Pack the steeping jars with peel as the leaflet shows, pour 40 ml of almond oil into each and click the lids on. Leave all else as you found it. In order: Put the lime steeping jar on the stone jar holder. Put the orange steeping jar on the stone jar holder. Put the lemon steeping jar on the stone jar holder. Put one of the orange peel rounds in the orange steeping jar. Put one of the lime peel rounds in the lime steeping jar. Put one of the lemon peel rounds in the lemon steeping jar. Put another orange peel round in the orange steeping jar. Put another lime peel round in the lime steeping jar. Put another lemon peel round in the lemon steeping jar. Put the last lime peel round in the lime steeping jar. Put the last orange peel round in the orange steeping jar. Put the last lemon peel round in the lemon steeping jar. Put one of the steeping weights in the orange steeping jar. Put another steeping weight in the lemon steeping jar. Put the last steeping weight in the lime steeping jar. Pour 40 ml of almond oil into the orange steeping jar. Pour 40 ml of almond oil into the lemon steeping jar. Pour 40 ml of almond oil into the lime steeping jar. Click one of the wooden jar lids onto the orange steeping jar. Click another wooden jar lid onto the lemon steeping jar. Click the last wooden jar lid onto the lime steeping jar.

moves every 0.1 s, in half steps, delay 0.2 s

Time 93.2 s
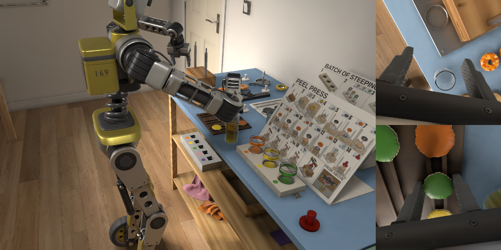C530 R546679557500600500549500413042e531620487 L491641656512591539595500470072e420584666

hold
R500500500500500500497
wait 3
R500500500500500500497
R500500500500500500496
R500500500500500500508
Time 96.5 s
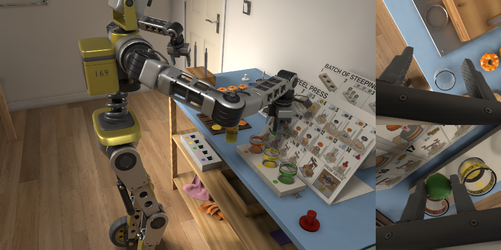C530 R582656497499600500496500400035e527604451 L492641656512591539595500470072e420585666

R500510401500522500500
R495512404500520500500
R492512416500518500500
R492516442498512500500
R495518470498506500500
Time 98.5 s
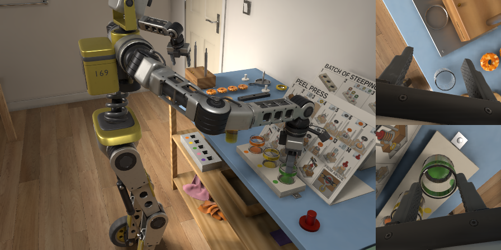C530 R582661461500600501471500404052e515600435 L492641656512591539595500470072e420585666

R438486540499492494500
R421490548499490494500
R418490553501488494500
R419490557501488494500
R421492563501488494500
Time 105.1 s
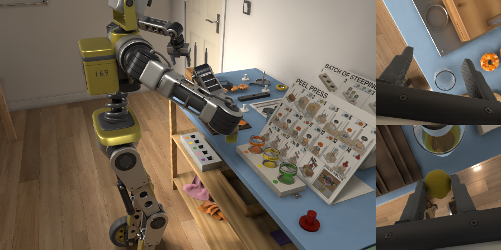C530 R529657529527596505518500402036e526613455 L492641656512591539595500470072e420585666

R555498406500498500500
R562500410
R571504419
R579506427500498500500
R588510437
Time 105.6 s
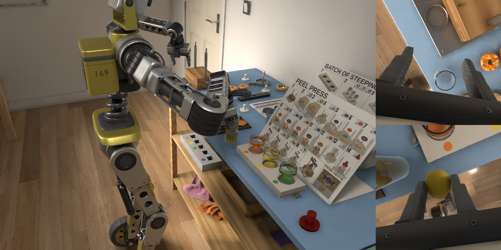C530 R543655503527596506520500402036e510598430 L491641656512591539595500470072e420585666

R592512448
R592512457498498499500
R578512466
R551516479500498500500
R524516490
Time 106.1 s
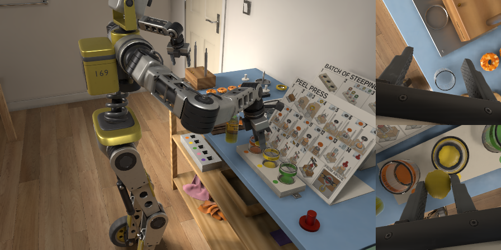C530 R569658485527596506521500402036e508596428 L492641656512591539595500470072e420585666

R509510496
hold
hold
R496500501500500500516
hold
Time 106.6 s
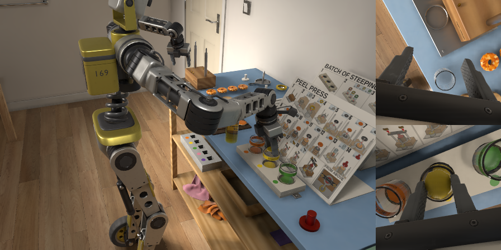C530 R574661483527596506522500402036e509597429 L492641656512591539595500470072e420585666

hold
R500502500
hold
hold
hold
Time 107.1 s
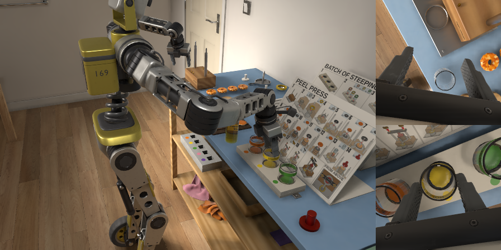C530 R574661483527596506522500402052e509597429 L492641656512591539595500470072e420585666

hold
hold
R498488509
R495480522
R490480552499498504500
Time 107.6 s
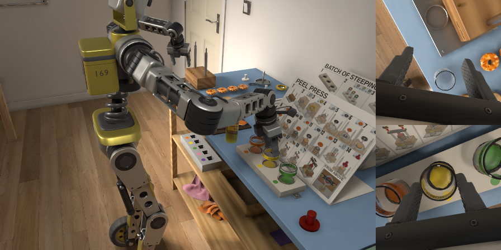C530 R574660484527596506522500402052e510597429 L492641656512591539595500470072e420585666

R485484580498496507500
R482486595498496509500
R481490599498498509500
R482492601496498509500
R480496602496496507500
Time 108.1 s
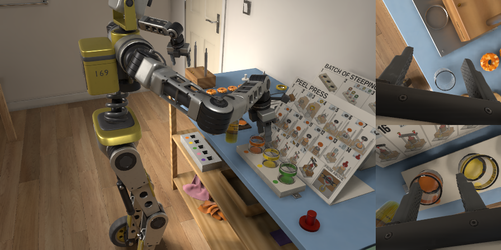C530 R570656502521598506524500403052e517601437 L492641656512591539595500470072e420585666

R480498602498496507500
R480500602498496509500
R480500602498496509500
R480502604498496509500
R480508602498496509500
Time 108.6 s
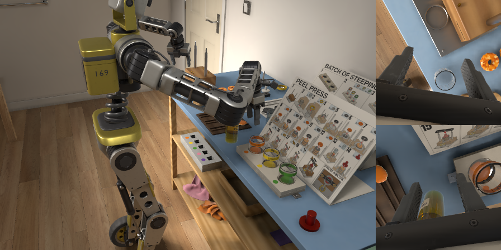C530 R565655531513599503528499404052e531607459 L492641656512591539595500470072e420585666

R480512602499496506500
R481522599499496506500
R481528597498498507500
R481536591498498507500
R485538582499496506500
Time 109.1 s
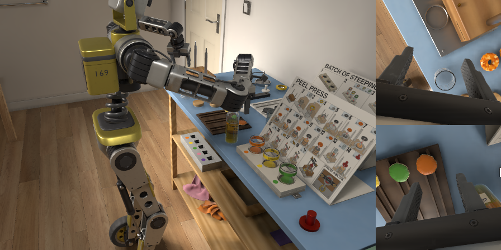C530 R558660561505600501531499405052e536610492 L492641656512591539595500470072e420585666

R489532563499496506500
R492522541
R497510519
hold
R500500500
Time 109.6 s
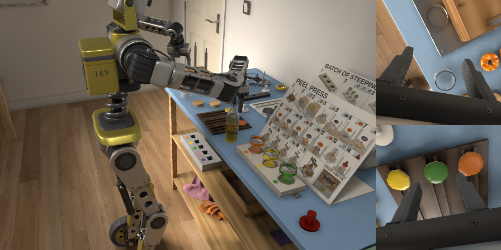C530 R555667576500600499533499406052e532611508 L492641656512591539595500470072e420585666

hold
R500502500
R500512500
R500526502
R500536502
R500540502
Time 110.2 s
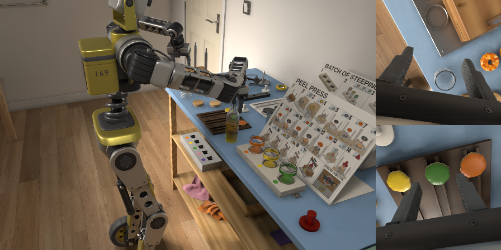C530 R555670577500600500533500406052e532612509 L492641656512591539595500470072e420585666

R500536502
R500528500500500500497
R502518500
R500510500500500500497
hold
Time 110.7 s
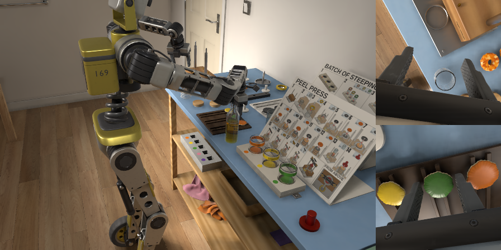C530 R555678577500600500533500406049e530615510 L492641656512591539595500470072e420585666

R500500500500500500497
hold
R500500500500500500497
hold
hold
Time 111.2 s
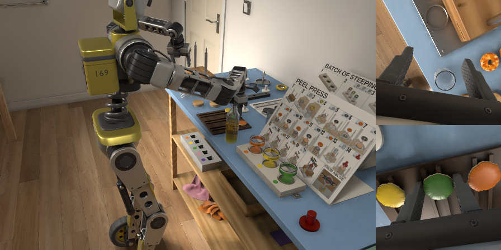C530 R555679577500600500533500406041e530615510 L491641656512591539595500470072e420585666

hold
R500500500500500500497
R500500500500500500496
R500500500500500500508
hold
R500500500500500500508
hold
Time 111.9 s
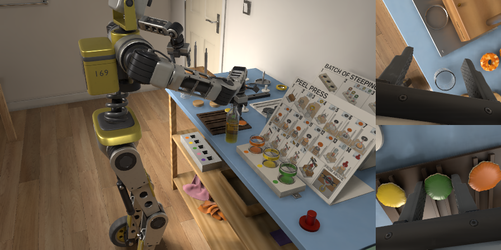C530 R555679577500600500533500406037e530615510 L492641656512591539595500470072e420585666

hold
hold
hold
hold
R500500500500500500508
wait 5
R501484496
R503464487500502500500
R510452458500508500500
R516448430500512502500
R520444415500514502500e519488417
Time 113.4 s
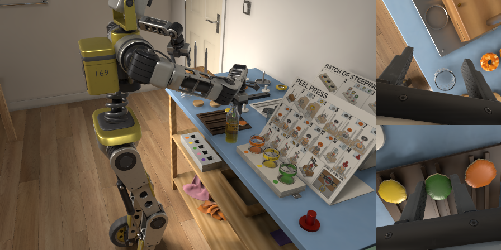C530 R556675576501600500533500405036e531614508 L492641656512591539595500470072e420585666

R521444410500516500500e512488417
R520450406498518500500
R523458402499518502500
R524472397500516502500
R524484395500516500500
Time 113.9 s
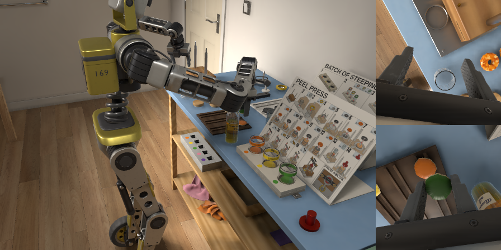C530 R561660553501600500519500402036e536610485 L492641656512591539595500470072e420585666

R524492395498516500500
R525498393498516500500
R525500393500516500500
R525500393500516500500
R525502393500516502500
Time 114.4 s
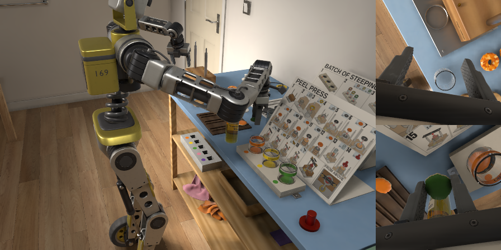C530 R569656521500600500501500400036e530606457 L492641656512591539595500470072e420585666

R526502395500516500500
R526502395498516500500
R523506393498516500500
R523510393500516500500
R526510395500516500500
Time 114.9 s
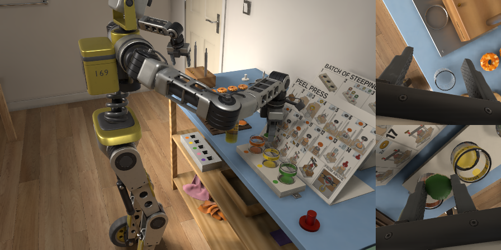C530 R575656494500600500488500401036e523602444 L491641656512591539595500470072e420585666

R525512399500516500500
R522514406500514498500
R514516433500510498500
R507518463498506500500
R504512484498502500500
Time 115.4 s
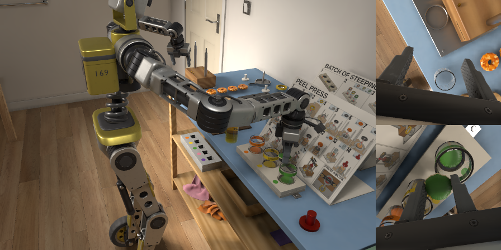C530 R582659466500600500473500404036e516599435 L492641656512591539595500470072e420585666

hold
hold
hold
R500500502500500500516
hold
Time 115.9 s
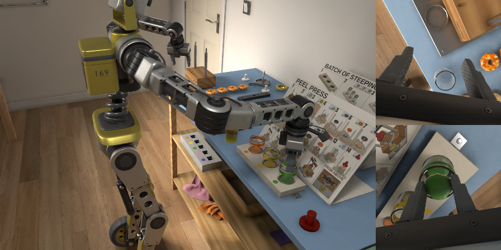C530 R583662461500600500471500404036e516600435 L491641656512591539595500470072e420585666

hold
hold
hold
hold
R498488507
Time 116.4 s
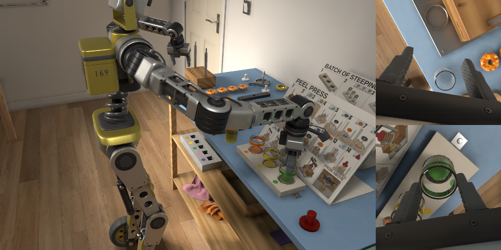C530 R583662461500600500470500404052e516600435 L492641656512591539595500470072e420585666

R496476517500498500500
R490476544500492500500
R483484574500486500500
R481488591500484500500
R481488597500482500500
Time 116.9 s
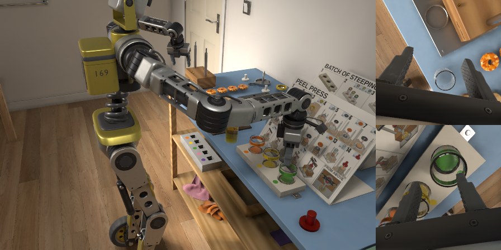C530 R581658468500600500475500403052e516599435 L491641656512591539595500470072e420585666

R479490600500482500500
R477494600500482502500
R477496600500482502500
R479498600502482500500
R479500600502484500500
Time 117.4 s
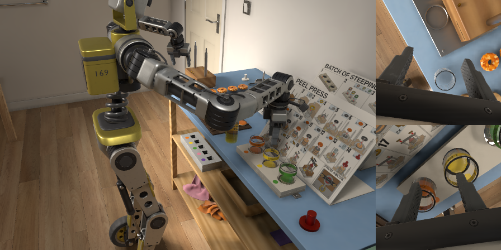C530 R575655498500600500493500400052e525603446 L492641656512591539595500470072e420585666

R480500602500484500500
R480500602500482500500
R477502600500482500500
R479508598500482500500
R481516597500482500500
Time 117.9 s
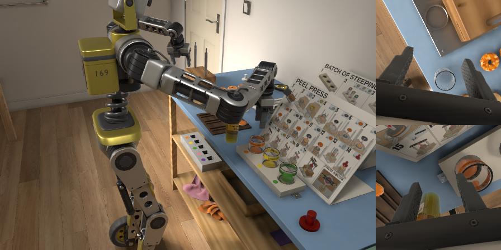C530 R569655523500600500508500400052e531606460 L492641656512591539595500470072e420585666

R481524597502482500500
R480530594502482500500
R480536587500484500500
R483536580500484500500
R487528563502488500500
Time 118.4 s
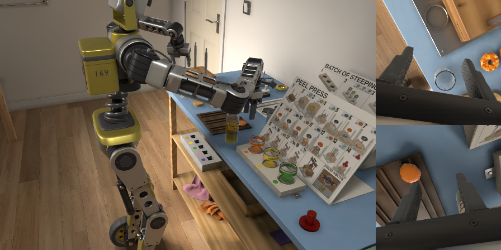C530 R564661550500600500525500403052e536609482 L492641656512591539595500470072e420585666

R492518541502492500500
R497510519
hold
hold
hold
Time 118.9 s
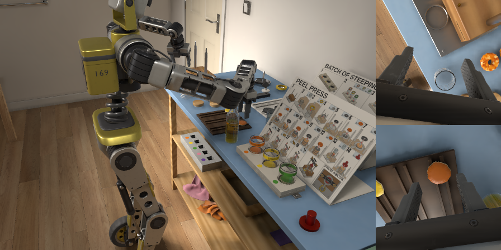C530 R561667562500600500533500406052e535611495 L492641656512591539595500470072e420585666

R500512500
R500526498
R500536498
R500542498
R498538499
R500528498500500500497
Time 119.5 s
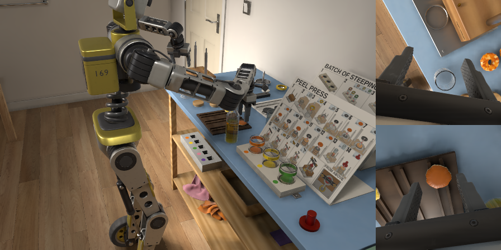C530 R561673562500600500533500406052e534614495 L492641656512591539595500470072e420585666

R500518500500500500496
R500510500
hold
hold
hold
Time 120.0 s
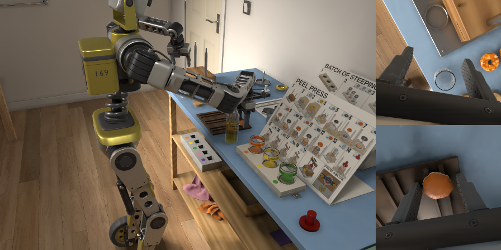C530 R561679562500600500533500406052e533616496 L492641656512591539595500470072e420585666

R500500502500500500497
hold
R500500500500500500497
hold
R500500500500500500497
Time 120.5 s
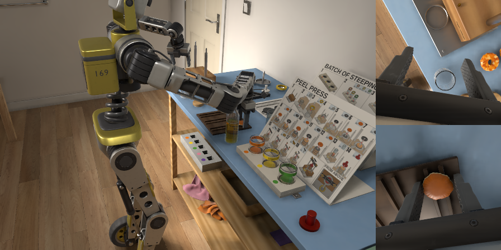C530 R561679562500600500533500406042e533616496 L491641656512591539595500470072e420585666

hold
hold
R500500500500500500497
hold
hold
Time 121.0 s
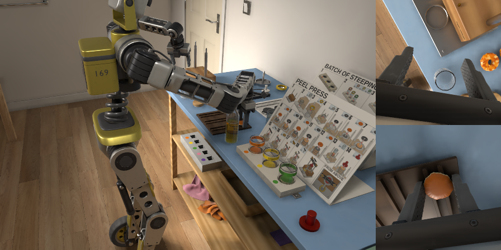C530 R561679562500600500533500406039e533616496 L491641656512591539595500470072e420585666

hold
R500500500500500500497
R500500500500500500496
R500500500500500500508
hold
R500498500500500500508
R500484498
R501466494
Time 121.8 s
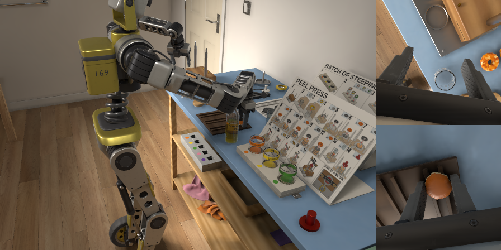C530 R561679562500600500533500406036e533616496 L492641656512591539595500470072e420585666

R503448477500498500500e507486471
R504436456e511480452
R504432441500498500500e510476440
R506434433e507476435
R507448420498496500500
